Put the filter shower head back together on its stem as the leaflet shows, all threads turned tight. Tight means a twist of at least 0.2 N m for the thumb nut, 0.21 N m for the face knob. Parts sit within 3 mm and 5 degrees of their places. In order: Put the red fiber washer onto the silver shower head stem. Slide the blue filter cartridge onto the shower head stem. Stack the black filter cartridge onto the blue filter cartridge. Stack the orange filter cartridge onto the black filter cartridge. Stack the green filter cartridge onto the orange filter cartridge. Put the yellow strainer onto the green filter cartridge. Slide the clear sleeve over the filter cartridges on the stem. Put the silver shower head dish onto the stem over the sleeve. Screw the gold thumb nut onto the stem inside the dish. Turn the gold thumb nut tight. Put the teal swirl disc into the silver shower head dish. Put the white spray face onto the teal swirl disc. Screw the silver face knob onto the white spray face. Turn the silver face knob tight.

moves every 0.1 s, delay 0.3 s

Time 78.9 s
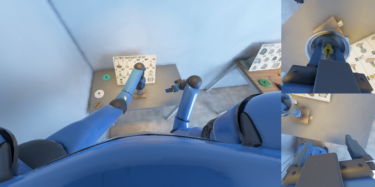C561 R560657348480590539589500545094e554648260 L497683370500600500420500560027e467624296

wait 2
L500500500500525500500
L500500500501549500500
L500500500501557500500
L500500500500558500500
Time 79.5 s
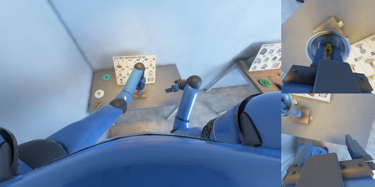C561 R560657348480590539589500545094e554648261 L497683370500600500424500564024e467624296

L500500500500558500500
L500500500500558500500
L500500500500558500500
L500500500500558500500
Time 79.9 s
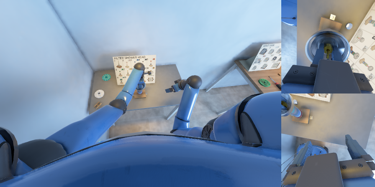C561 R560657348480590539589500545094e554648261 L497683370500600500500500600024e467624296

L500500500500558500500
L500500500500558500500
L500500500500558500500
L500500500500557500500
